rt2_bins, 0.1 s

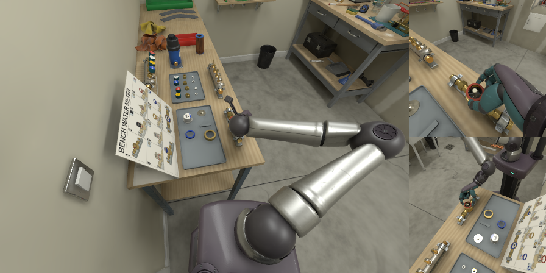R 545 27 76, 46 32 -83, 57 -82 0, 28, tips 16 16 124, 15 73 125, 6 45 64, -10 43 57, -22 41 52. Camera 14 156 689, 57 2 -82, 4 -100 0

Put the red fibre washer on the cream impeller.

0 128 128 128 128 128 128 176 128 126 128 128 131 128 128 128 128 128 128 128 128 128 128
